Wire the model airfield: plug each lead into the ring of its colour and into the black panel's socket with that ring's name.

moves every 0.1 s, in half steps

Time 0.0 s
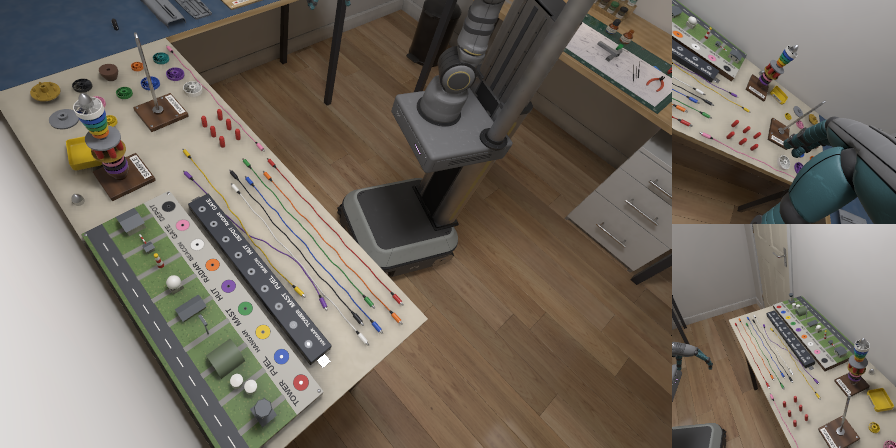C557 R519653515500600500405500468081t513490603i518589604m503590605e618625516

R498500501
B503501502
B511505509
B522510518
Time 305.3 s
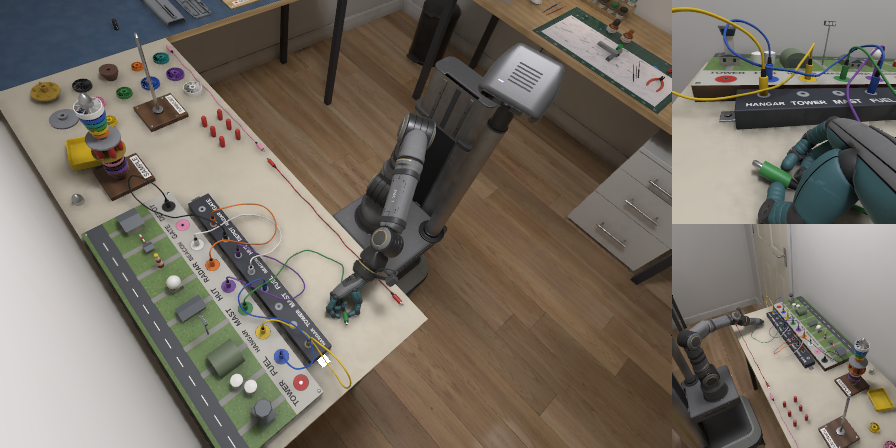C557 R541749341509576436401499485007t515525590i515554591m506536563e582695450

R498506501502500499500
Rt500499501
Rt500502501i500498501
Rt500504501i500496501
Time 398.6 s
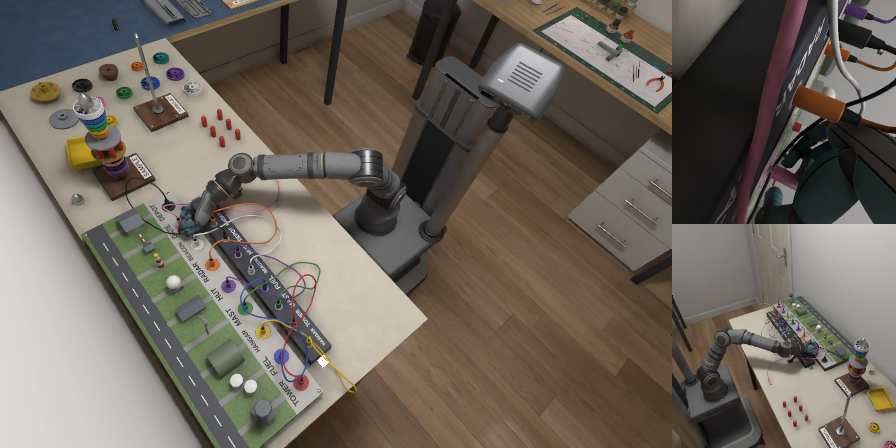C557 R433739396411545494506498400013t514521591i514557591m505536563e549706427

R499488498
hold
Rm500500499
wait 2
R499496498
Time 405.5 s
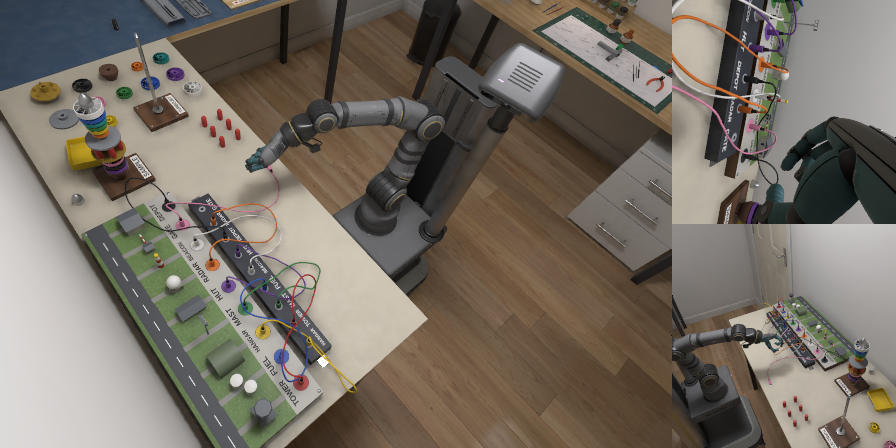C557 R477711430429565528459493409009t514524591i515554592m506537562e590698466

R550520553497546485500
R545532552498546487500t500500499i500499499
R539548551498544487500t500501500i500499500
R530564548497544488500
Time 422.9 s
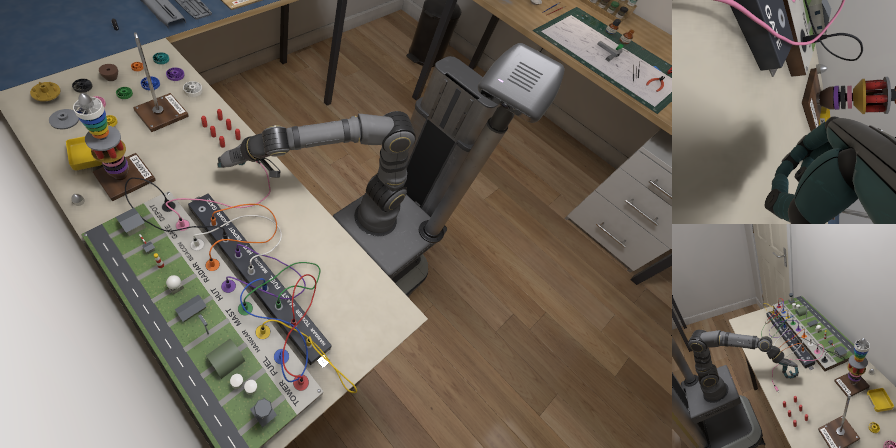C557 R458740448480583552406500465000t514534590i516543592m506537560e568695450

R502520506507500503500t501503498i501497498m500500497
R503536508509500503500t500502499i500498499m500500497
R503542508509500503500
R502538506
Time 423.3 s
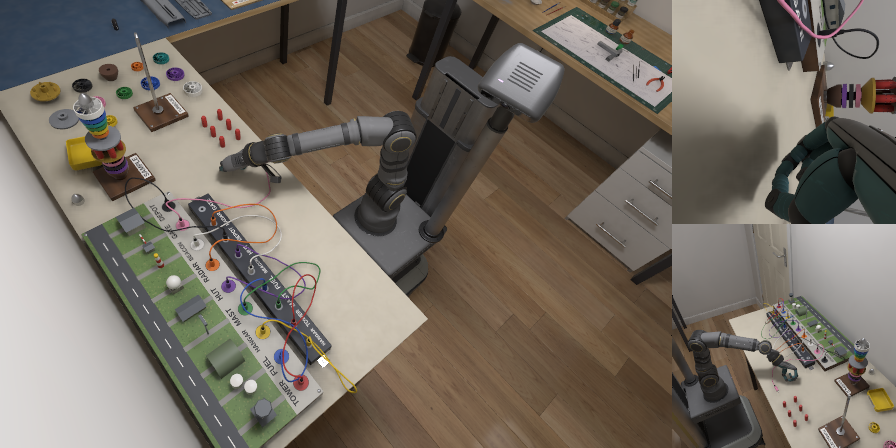C557 R459745450479580556406499465000t514534590i516543591m506537557e569695450

R501524502503500501500t501497500i500503500m500500501
Rt500491501i499510500m500499503
Rt500490501i498512500m499499504
Rm499500504
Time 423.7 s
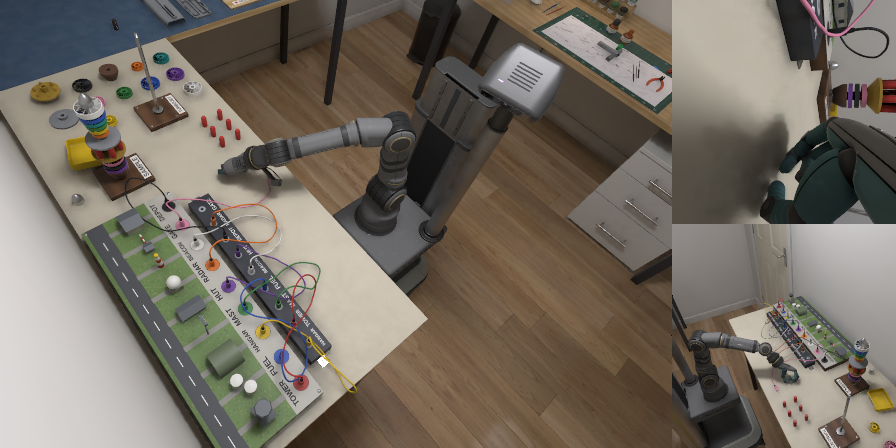C557 R459748450479580557406500465004t514527591i515551591m506536560e568695450

Rt500496499i499505500m500500502
Rt500498499m500501502
Rm500500501
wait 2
R500496500
R502482496503500501500
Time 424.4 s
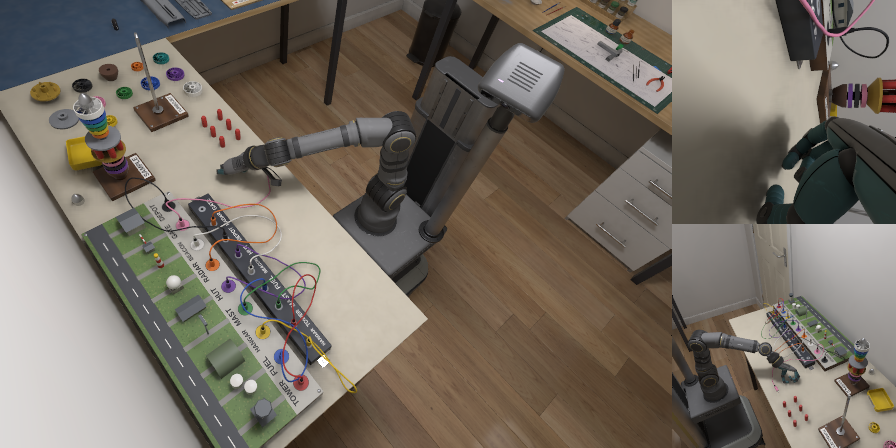C557 R459747450479580556406500465010t514523590i514556592m505536562e568695450

R505466487
R513456469508502502500t500501500i500499500
R518454459509504503500
R520458455512504504500t500503499i500497499m500500499
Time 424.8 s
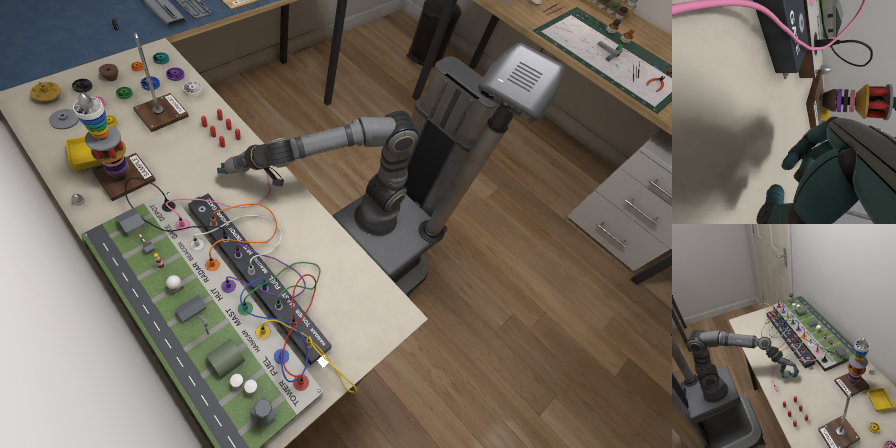C557 R461741446478577560406500466010t514524590i514555592m505536562e570695450

R516468463509504503500t500501500i500499500m500501500
R509480477
Rt500499501m500500501
hold
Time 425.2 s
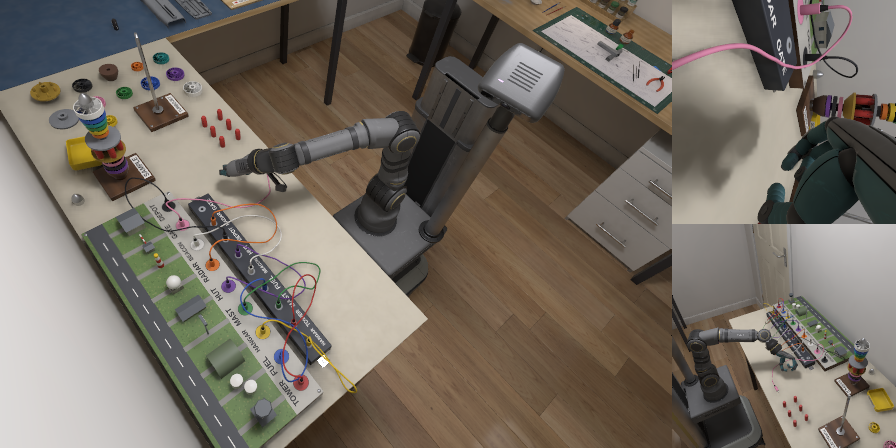C557 R463736441478574563405500468008t514525590i515554592m505537562e570695450

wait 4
R497502499
hold
hold
R500500500
hold
hold
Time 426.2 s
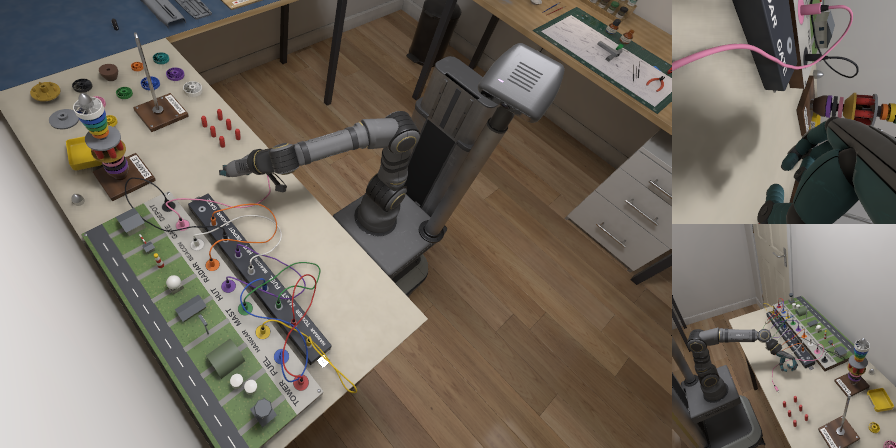C557 R463737441478575563405500468009t514524591i515555592m505536563e570695450

R514490507500492500500
R537478519500482500500t500501500
R560464532500470500500
R573460540502462499500
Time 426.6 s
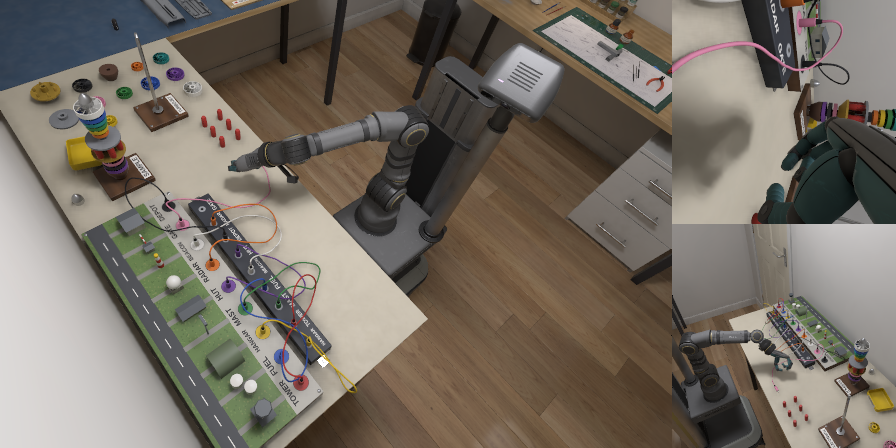C557 R470732444471574560410500457008t514525591i515555592m505536563e577695456

R558468533502468499500
R532482519e543510531
Re518502498
R509502510499492498500i500499500
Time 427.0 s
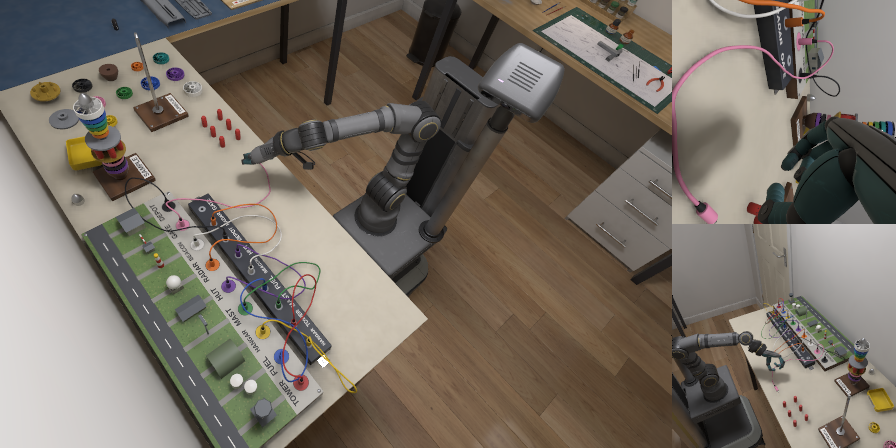C557 R476729448464574557415500447008t514525591i515555592m505536563e587697464

R526508528500480500500
R535522544500472500500
R526540545500472500500
R512544535499480498500
